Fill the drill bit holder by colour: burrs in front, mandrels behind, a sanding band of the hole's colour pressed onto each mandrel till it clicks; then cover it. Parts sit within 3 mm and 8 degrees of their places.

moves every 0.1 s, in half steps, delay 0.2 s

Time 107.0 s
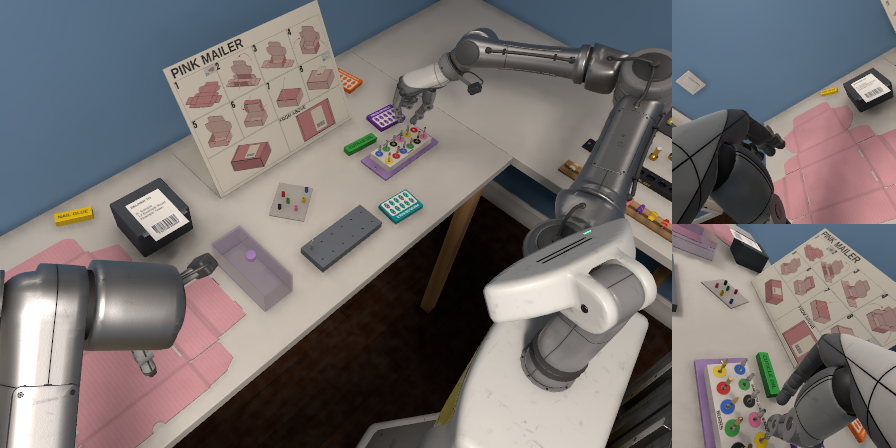C551 R552720508494600500400494496004t516536634i517565635m507547579r489544571e647651460 L441661333500600500583500444104t509510633i525388635m506387635r489387631e458642238

R439498402500460500500e463500521
R439498402498460501500
R437498403498460501500
R440500404498462501500
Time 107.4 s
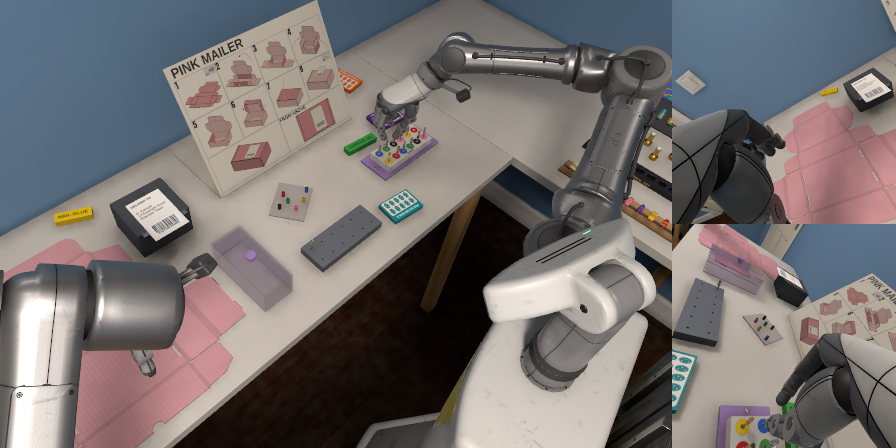C551 R539720488494600499405494468004t516536634i517565635m507547580r489544571e641652464 L441661333500600500583500444104t509510633i525388635m506387635r489387631e458642238

R438498405500462500500
R440500404500460500500
R439502402498460501500e422506526
R439504402498460501500
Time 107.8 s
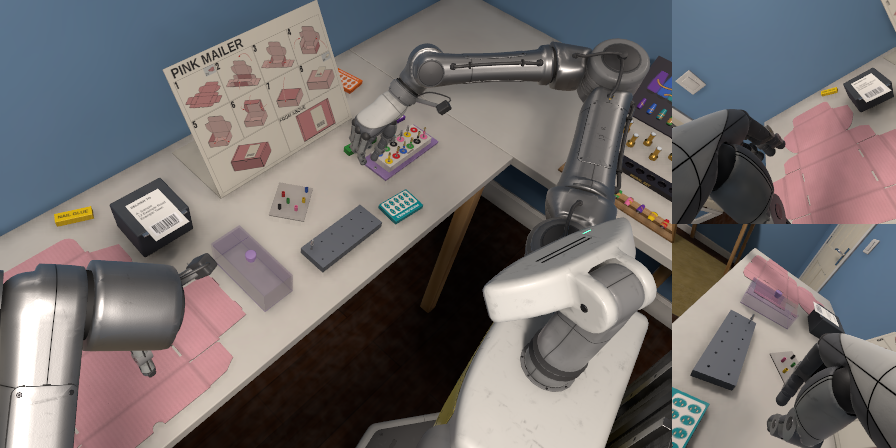C551 R528720472495600498416494447004t516536634i517565635m507547580r489544571e633653467 L441662333500600500583500444104t509510633i525388635m506387635r489387631e458642237

R438504405498462501500
R440508404500462500500
R441510406500462500500e395514516
R443512407498462501500e393514511
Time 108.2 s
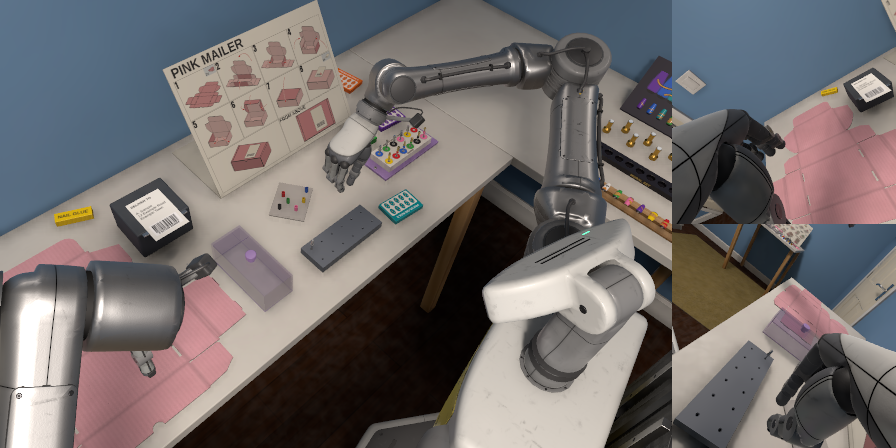C551 R513721450496600496436494423004t516536634i517565635m507547580r489544571e612655474 L440662333500600500583500444104t509510633i525388635m506387635r489387631e458642238

R446512413498464501500e399516505
R455510428498470501500e410518501
R466506447500478500500e431514498
R482504471500488500500e462506497
